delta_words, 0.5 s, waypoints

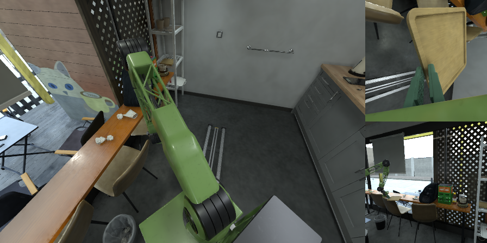R -169 863 709, -6 75 65, -6 -66 75, 11. Base. Camera 989, 0 71 71, 100 0 0

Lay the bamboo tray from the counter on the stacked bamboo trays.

R right 0 tipaway 0 close 11 B523470505
